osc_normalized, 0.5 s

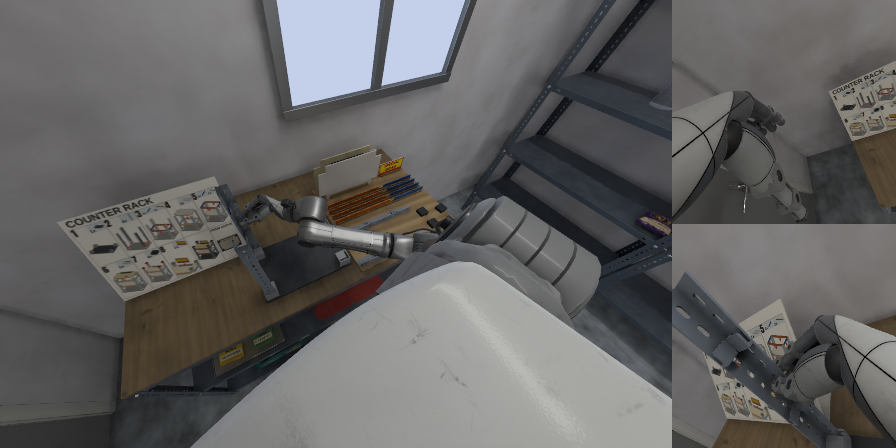R 620 -117 1040, 24 91 -33, 97 -26 1, 0, tips 17 42 135, 26 56 136, 6 57 135, -11 57 131. L 537 442 1433, 0 0 -100, -100 0 0, 104, tips 9 10 133, 25 -112 135, 7 -113 135, -11 -113 131. Base. Head -42 53. Camera 110 -48 1591, 44 -40 -80, -67 -74 0

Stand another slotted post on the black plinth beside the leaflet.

[0.000, -0.002, -0.189, 0.000, 0.000, 0.000, 1.00, 0.000, -0.062, 0.024, 0.011, 0.033, 0.013, -0.002, 0.010, 0.005, -0.002, 0.007, 0.004, 0.000, 0.000, 0.000, 0.000, 0.000, 0.000, -1.00, 0.000, 0.000, 0.000, 0.000, 0.000, 0.000, 0.000, 0.000, 0.000, 0.000, 0.000, 0.000, 0.000, 0.000, 0.000, 0.000, 0.000]
